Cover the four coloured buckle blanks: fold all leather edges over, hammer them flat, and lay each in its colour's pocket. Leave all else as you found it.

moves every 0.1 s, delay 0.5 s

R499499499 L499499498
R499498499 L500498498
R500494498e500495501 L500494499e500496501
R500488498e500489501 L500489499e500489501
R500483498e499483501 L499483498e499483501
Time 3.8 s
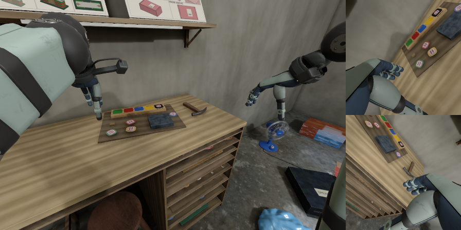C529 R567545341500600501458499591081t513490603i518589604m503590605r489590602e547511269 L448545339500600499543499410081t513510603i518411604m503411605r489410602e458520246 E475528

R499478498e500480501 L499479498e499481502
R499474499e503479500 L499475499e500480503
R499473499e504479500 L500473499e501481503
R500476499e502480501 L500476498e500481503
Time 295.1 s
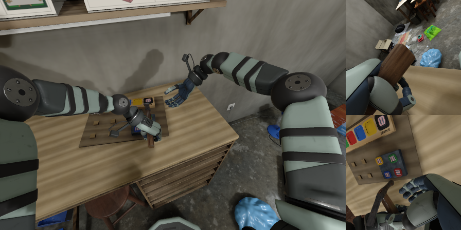C548 R496594359412509454502599515044t513511604i517567605m504567605r489568602e567550308 L481639325505600495402506519000t515472588i517462588m505466561r491466558e439542291 E492548

L491555514m500500497
L495611510
L499567501
L501456496
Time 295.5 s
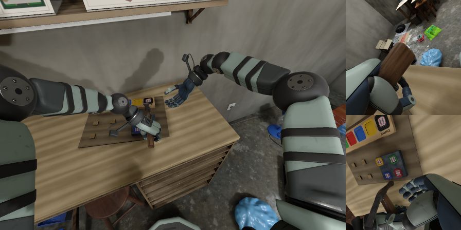C548 R496593359412509454502599516044t513511604i517567605m504567605r489568602e568550310 L480616327505600497402505519000t515472588i517462588m505466561r491466558e437529284 E492548

L501394494i501503498r500500497
L501425493t500499499i501504497r500500497
L500475497i501503497r500500497
hold
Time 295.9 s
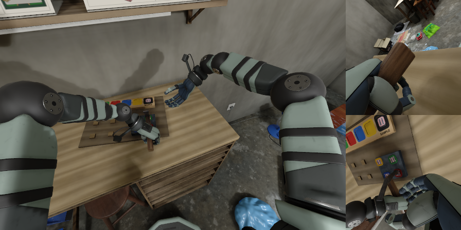C549 R496595358412509454502599515044t513511604i517567605m504567605r489568602e568550307 L479644327506600495402507519000t515471588i517462588m505466561r491466556e439547292 E492548

hold
hold
L500497496
hold
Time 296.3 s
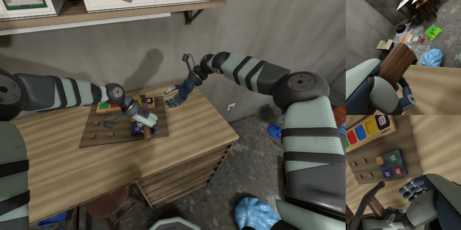C548 R496593359412509454502599516044t513511604i517567605m504567605r489568602e568550310 L479616328505600497402506519000t515471588i517462588m505466561r491466557e436530285 E492548

hold
hold
L501499490500500499500
L502508480500500498500
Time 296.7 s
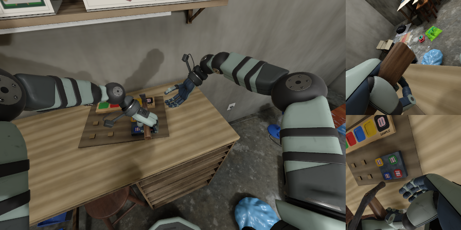C548 R496594358412509454502599515044t513511604i517567605m504567605r489568602e568550308 L479616328505600496402506519000t515471588i517462588m505466561r491466557e436530283 E492548

L501554483
L500605493
L500572499
L500470500e494481488
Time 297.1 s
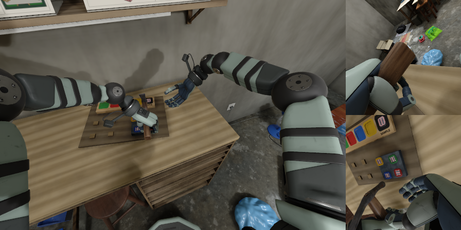C548 R496594358412509454502599515044t513511604i517567605m504567605r489568602e568550308 L479617326506600495402507519000t515471588i517462588m505466561r491466557e436530283 E492548

L498398499t500501500i501502498
L495416498t499500500i501503498r500500497
L491474502i501502498
L493552507r501500497
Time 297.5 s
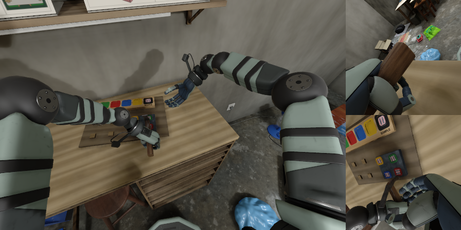C549 R496594358412509454502599515044t513511604i517567605m504567605r489568602e568550307 L480643322507600495402508519000t515471588i517462588m505466561r491466557e439545292 E492548

L496608508i501502498r500500497
L499575502
L500470498t500499499i501503497r500500497
L501398495t500501500i501502499r500500497
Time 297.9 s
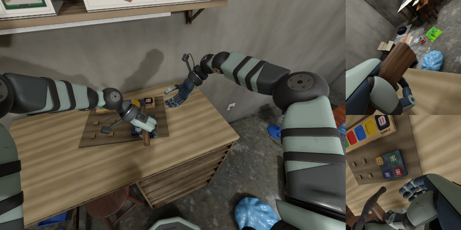C548 R496593359412509454502599516044t513511604i517567605m504567605r489568602e568550310 L477617324507600496402508519000t515472588i517462588m505466561r491466557e434529284 E492548

L511417494t500499499i501503498r500500497
L517477498t500499500r500500497
L512553505t500498500i501503498
L504608506
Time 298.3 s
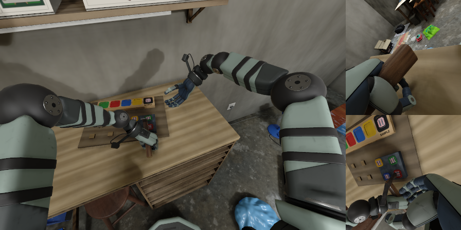C549 R496594358412509454502599515044t513511604i517567605m504567605r489568602e568550306 L477637324507600495402508519000t515472588i517462588m505466561r491466558e436540288 E492548

L499573501
L499469497t500499499
L498398497t500500499i501502498m501500497r500500497
L495417501t500499499i501503497r500500497
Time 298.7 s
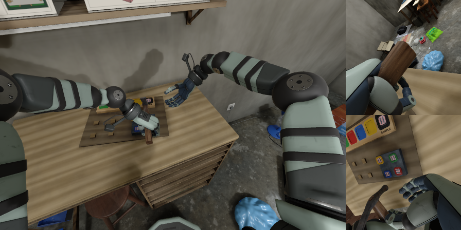C548 R496594359412509454502599515044t513511604i517567605m504567605r489568602e567550309 L481631326507600495402508519000t515472588i517462588m505466561r491466557e437534287 E492548

L490477510r500500497
L491555514
L496611510
L499567501
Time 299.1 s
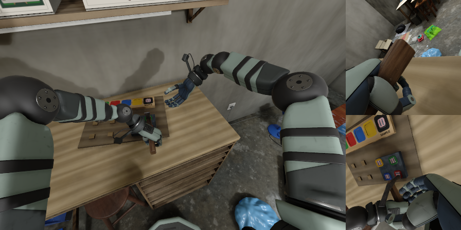C549 R496594358412509453502599515044t513511604i517567605m504567605r489568602e568550307 L482624325507600496402508519000t515472588i517462588m505466561r491466557e438533285 E492548

L500457496i501504497
L500395495i501503498m500500497r500500497e487439466
L501424493i501503497r500500497
L500475497r500500497
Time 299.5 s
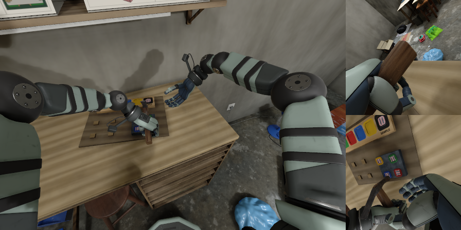C549 R496594358412509454502599515044t513511604i517567605m504567605r489568602e568550307 L479645329507600494402508519000t515472588i517462588m506467561r491466556e437546292 E492548

L499500502m500500497
L499501503
hold
hold
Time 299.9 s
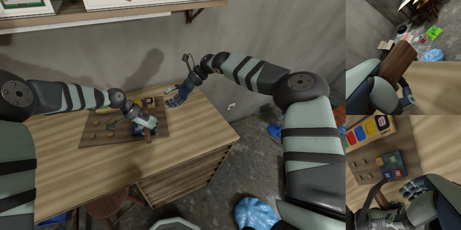C548 R496593358412509454502599516044t513511604i517567605m504567605r489568602e568550309 L479616329507600496402508519000t515472588i517462588m506467560r491466556e434532285 E492548

L502497484500500499500
L502507476498500498500
L501554482
L500605494500500499500
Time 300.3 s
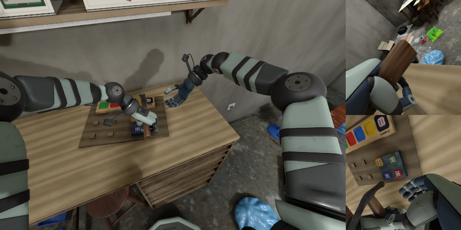C549 R496594358412509454502599515044t513511604i517567605m504567605r489568602e568550307 L479617329507600495402508519000t515471588i517462588m506467560r491466557e434532284 E492548

L500573499
L499470500i501504497
L498399499t500501500i501502498
L496417498t500499499i501503497r500500497
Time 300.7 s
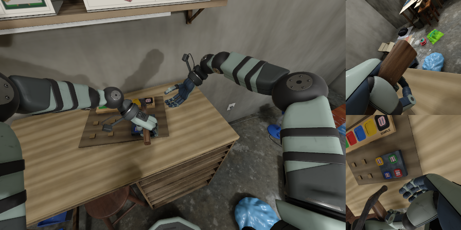C548 R496594359412509454502599516044t513511604i517567605m504567605r489568602e568550309 L479625324509599493402510519000t515471588i517462588m506467560r491466556e435534287 E492548

L491476502i501503498
L492551508r500500497
L496607508
L499574501m500500497
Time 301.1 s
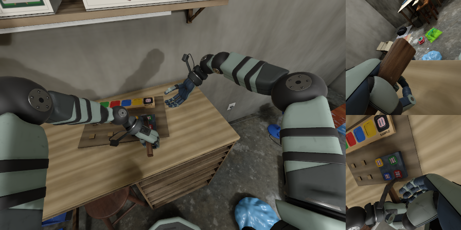C549 R496594358412509453502599515044t513511604i517567605m504567605r489568602e568550307 L479624323510599493402511519000t515472588i517462588m506467560r491466557e435533284 E492548

L500471497i501504497
L501398496t500501500i501502498
L511417495t499499499i501504497r500500497
L517475498t499499500i501503498
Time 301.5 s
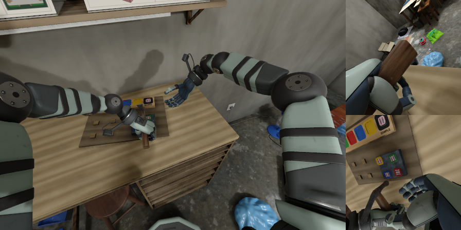C548 R496594359412509454502599515044t513511604i517567605m504567605r489568602e568550309 L477638326510599492402511519000t515472588i517462588m506467560r491467557e434544292 E492548

L512553504i501503498m500500497r501500497
L504608506
L500574500t500499499
L499470497t500498499i501504497r500500497
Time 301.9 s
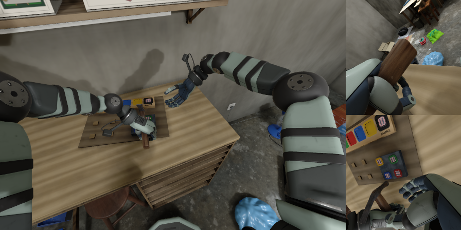C548 R496593358412509453502599516044t513511604i517567605m504567605r489568602e568550309 L478617325510599494402511519000t515472587i517463588m506467560r491467556e433531284 E492548

L497398497t500500499i501503498r500500497e486440465
L495417502t500498499i502504497r500500497
L490478510t500499500i501503498m500500497r500500497
L491555514
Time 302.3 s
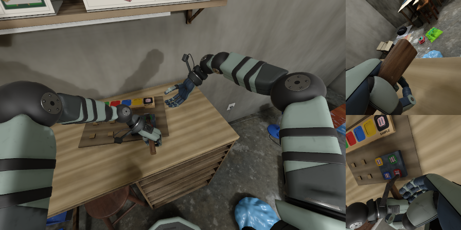C549 R496595358412509454502599515044t513511604i517567605m504567605r489568602e568550307 L482644325510599492403512519000t515472588i517462588m505468560r492467556e438548293 E492548

L496611509t500499499i501503497
L500567500
L501457497
L500396495i501502498
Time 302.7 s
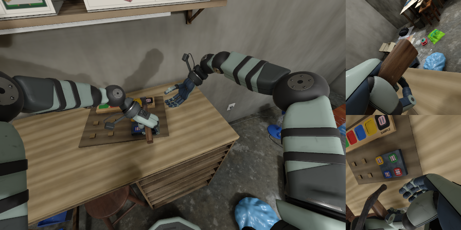C548 R496593359412509454502599516044t513511604i517567605m504567605r489568602e568550310 L479617329510599494402511519000t515472588i517463588m505467560r492467556e433534287 E492548

L501424494i501503497r500500497
L499473497t499500500i501502498r500500497
L499499502t499499500i501503498
Lr500500497
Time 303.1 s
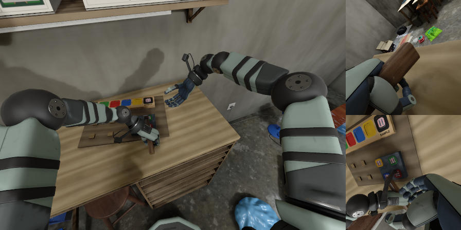C549 R496594358412509454502599515044t513511604i517567605m504567605r489568602e568549306 L479635329510599492402511519000t515472588i517462588m505467560r492467557e435544290 E492548

hold
Lt500499499
hold
hold
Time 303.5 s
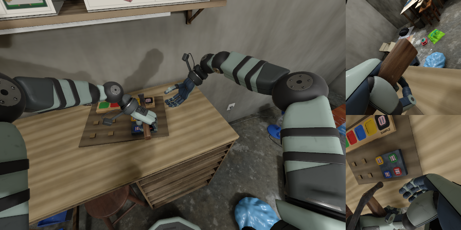C548 R496594359412509454502599515044t513511604i517567605m504567605r489568602e568550309 L478616330510599493402511519000t515472588i517462588m505467560r492467556e433534286 E492548

hold
L501500490500501499500
L503508480500502497500
L502553483
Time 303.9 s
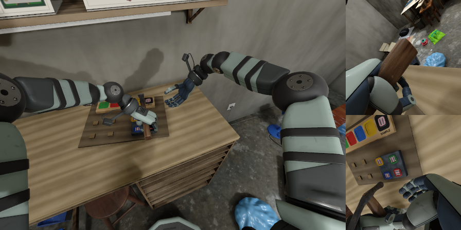C548 R496593358412509454502599516044t513511604i517567605m504567605r489568602e568550308 L479616329510599493402511519000t515472588i517462588m505467560r492467556e432534286 E492548

L501604493
L500573499
L499471501i501504497
L498398500501500500500t499500500i501502498r500500497
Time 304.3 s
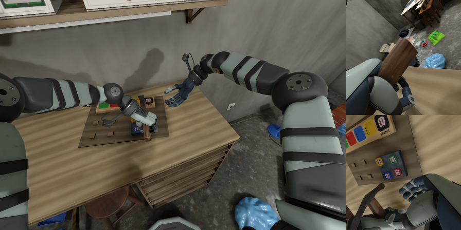C548 R496594358412509454502599515044t513511604i517567605m504567605r489568602e568550308 L479617325512599492403513520000t515472588i517462588m505468560r492467556e433533284 E492548

L496417498t500499499i501503497r500500497
L491475502t500499500i501503498r500500497
L492551507
L495607507t500498499i501503497
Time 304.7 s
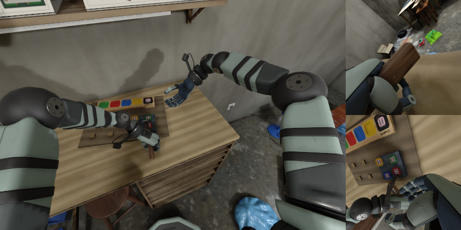C549 R496594358412509454502599515044t513511604i517567605m504567605r489568602e568550307 L479637323512599492403514520000t515472588i517462588m505468560r492467557e435543290 E492548

L499575501t500499499
L500469498e495479489
L501399496t500501500i501503498r500500497e488439467
L511417495t499499499i501504497r500500497
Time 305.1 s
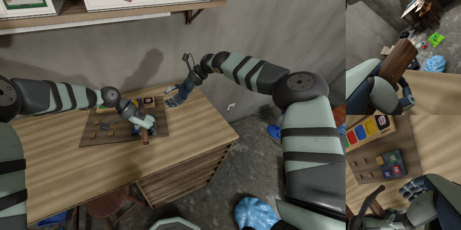C548 R496593359412509454502599516044t513511604i517567605m504567605r489568602e568550309 L477631327513599492403514521000t515471588i517462588m505468560r492467556e432538289 E492548

L517477498t500499500i501503498r500500497
L513553504i501503497
L504607506t500498499
L499573500t500499499
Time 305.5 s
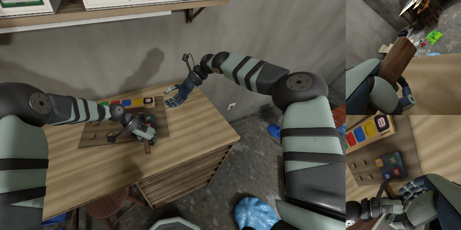C549 R496594358412509453502599515044t513511604i517567605m504567605r489568602e568550307 L477624326513599492403515521000t515472587i517462588m505468560r492467556e431537286 E492548

L499470497
L498399497t500501500i501502498r500500497
L495417502t499499500i501504498r500500497
L490477510t499500500i501503498r500500497
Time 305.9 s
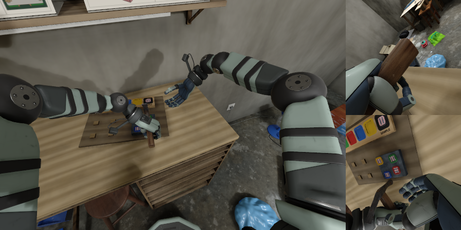C548 R496594359412509454502599515044t513511604i517567605m504567605r489568602e567550308 L481638327513599491403514521000t515471588i517462588m505468560r492468556e435547293 E492548

L491555514t500499500i501503498
L496611509t500498499i501504497
L499568500
L500456497
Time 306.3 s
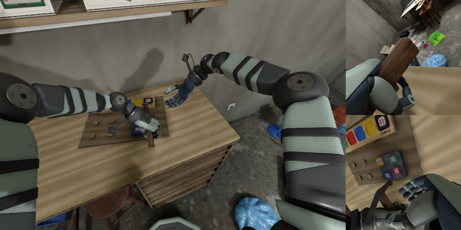C548 R496593358412509453502599516044t513511604i517567605m504567605r489568602e568550309 L481617328513599493403514521000t515472587i517462588m505468560r492468556e432534287 E492548

L500396495t499502500i500501498
L501424494t500500499i501503497r500500497
L500474496r500500497
hold
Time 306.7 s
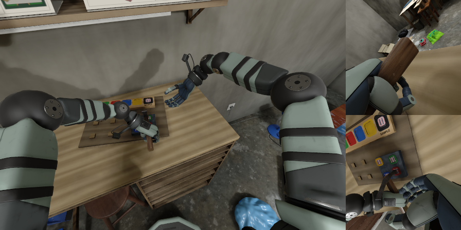C549 R496594358412509454502599515044t513511604i517567605m504567605r489568602e568550306 L479641330513599491403515521000t515471588i517462588m505468560r492468556e434553293 E492548

L499501503t500498500i501503498
hold
hold
hold
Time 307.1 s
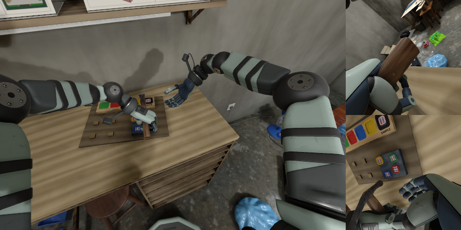C548 R496593359412509454502599516044t513511604i517567605m504567605r489568602e568550309 L478616331513599492403514521000t515472587i517463587m505468560r492468556e431537288 E492548

Lt500499499
L500499500
L500499498
L500498491501501497500
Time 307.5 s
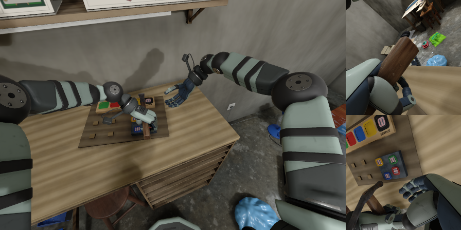C548 R496594358412509454502599515044t513511604i517567605m504567605r489568602e568550308 L479616330513599492403515521000t515472588i517462588m505468560r492468556e431537287 E492548

L499514486502501495500
L499564490501500496500
L499609497e504573534
L500555500
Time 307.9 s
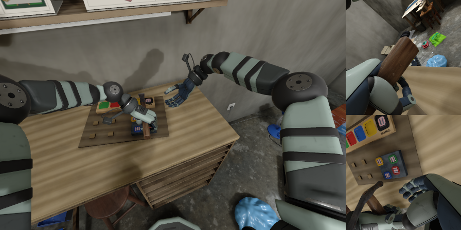C548 R496594358412509454502599515044t513511604i517567605m504567605r489568602e568550308 L479616330513599492403515521000t515471588i517462588m505468560r492468556e431537287 E492548

L500450499
L498397498i501503498
L494425499501501500500t500498499i502504497
L491490503t499499499i501504497
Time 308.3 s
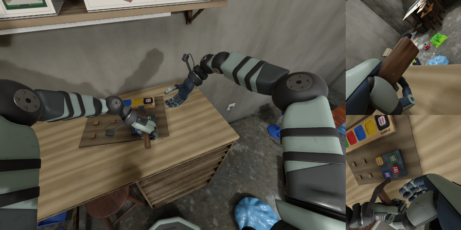C548 R496594359412509454502599516044t513511604i517567605m504567605r489568602e568550309 L479640328518598492404520521000t515471588i517462588m505468560r492468556e431551295 E492548

L492564507500500500500
L497611506t500499499
L500556500
L501449497t500498499
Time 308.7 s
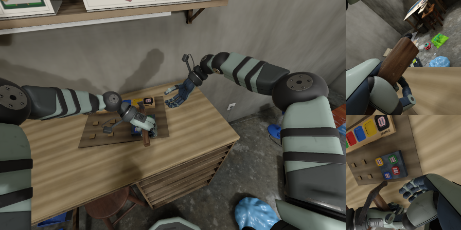C548 R496594358412509453502599516044t513511604i517567605m504567605r489568602e568550309 L478616328518598493404519522000t515471588i517462588m505468560r491468555e428536286 E492548

L503394495t500501500i501502498
L512427495t500499499i502504497
L516491500t500498499
L511566505
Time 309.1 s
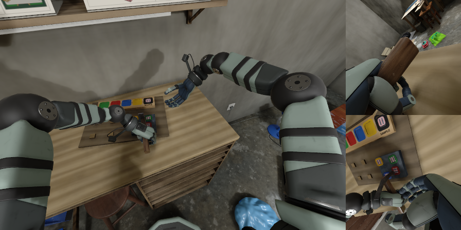C549 R496595358412509454502599515044t513511604i517567605m504567605r489568602e568550307 L476644329519598492405520522000t515471588i517462588m505468561r491468555e430554293 E492548

L503611505
L499555499
L499448497i502504496
L498396497
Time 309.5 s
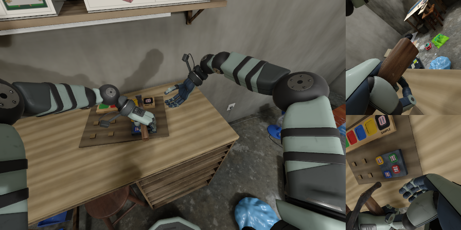C548 R496593359412509454502599516044t513511604i517567605m504567605r489568602e568550310 L480618330518598493404519522000t515472587i517462588m505468560r491468556e430538289 E492548

L494427504t500498498i502505496
L490491511t500499499i502504497
L492566513
L496612507
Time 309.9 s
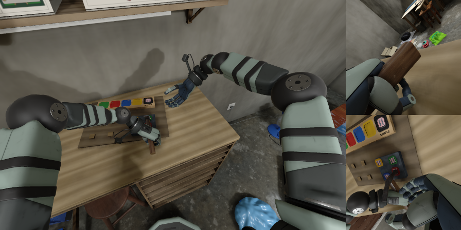C549 R496594358412509453502599515044t513511604i517567605m504567605r489568602e568550306 L481634329518598492404520522000t515471588i517462588m505467560r492468556e433547291 E492548

L500556499i502504496
L500449496e492467487
L500396495t500497498i502505495
L501426495r500500497
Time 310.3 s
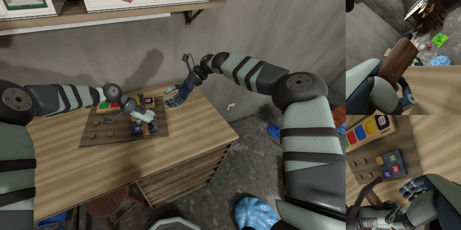C548 R496594359412509454502599515044t513511604i517567605m504567605r489568602e568550308 L478634334518598492404520522000t516471588i517462588m505467560r492468556e430547292 E492548

L500475497t500498499i502505496
Lr501500497
Lt500498498
Lt500497498i502505495r500500497
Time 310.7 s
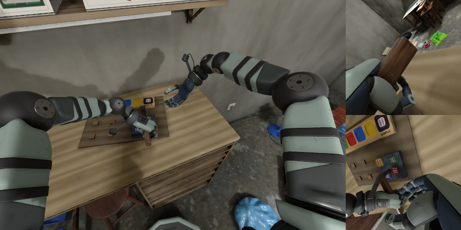C548 R496593358412509453502599516044t513511604i517567605m504567605r489568602e568550308 L478618334518598494404519522000t516471587i517462588m505467560r491468556e428543290 E492548

hold
L497497493
L486498483501501499500t500498498
L477499474501502498500i502505496
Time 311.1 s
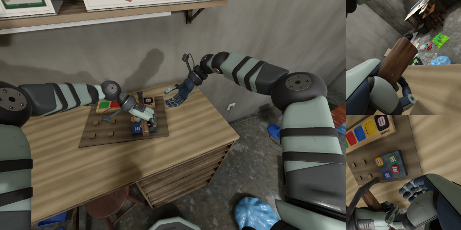C549 R496594358412509454502599515044t513511604i517567605m504567605r489568602e568550308 L478616334518598492404520522000t516471587i517462588m506467560r492468556e428541288 E492548

L474499470501502498500t500499499
L479514475501502499500t500498499
L489562486
L497608496
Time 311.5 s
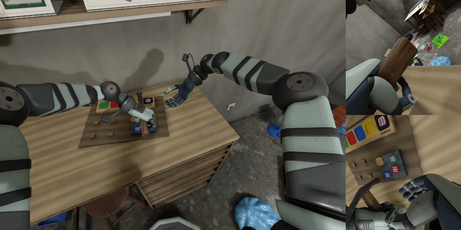C548 R496594358412509454502599515044t513511604i517567605m504567605r489568602e568550308 L475616331519598492405520522000t516471587i517461588m506467560r492468556e426539287 E492548

L500564500t500498498
L500462500i502505495
L498397499t500499499i502504497r500500497
L496419498t500498498i502505495r500500496
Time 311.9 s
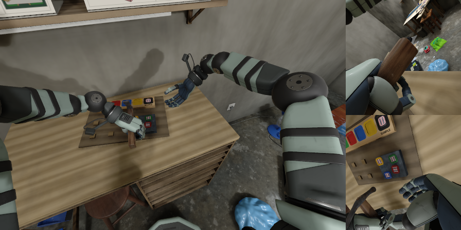C548 R496594359412509454502599516044t513511604i517567605m504567605r489568602e568550309 L467626322521597493406522525000t516471587i517462588m505467560r491468556e424540287 E492548

L491475502500500500500t500499499i502504496
L492550506i502505496
L496603506t500498498i502505495
L499580501
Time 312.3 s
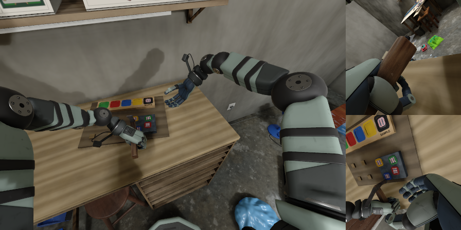C548 R496594358412509453502599515044t513511604i517567605m504567605r489568602e568550308 L467619322521598493406522525000t516471587i517461588m505467560r491468556e424538285 E492548

L501480497
L501403496t499500500i501504498r500500497
L510411496t500499499i502505496r500500497
L518464499
